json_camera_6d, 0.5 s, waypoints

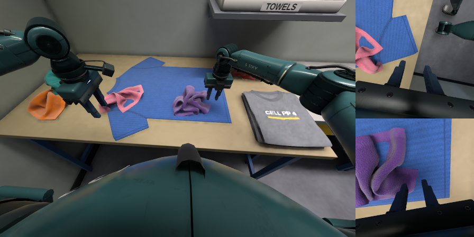R 171 -105 626, -4 61 79, 100 4 2, 31. L -259 -33 421, 0 61 79, -7 79 -61, 41. Base. Head 4 52. Camera 1305, 0 -62 -79
{"right": {"position": [0.171, -0.105, 0.626], "rotation": [0.017, -0.790, 0.613, 0.999, 0.037, 0.021], "gripper": 0.031}, "left": {"position": [-0.259, -0.033, 0.421], "rotation": [0.998, 0.052, -0.046, -0.069, 0.788, -0.612], "gripper": 0.041}, "base": [0.000, 0.000, 0.000], "head": [0.069, 0.907]}

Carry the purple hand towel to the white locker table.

{"right": {"position": [0.172, -0.085, 0.662], "rotation": [-0.417, -0.721, 0.554, 0.907, -0.298, 0.296], "gripper": 0.031}, "left": {"position": [-0.259, -0.033, 0.421], "rotation": [0.998, 0.052, -0.046, -0.069, 0.788, -0.612], "gripper": 0.041}, "base": [0.000, 0.000, 0.000], "head": [0.067, 0.907]}
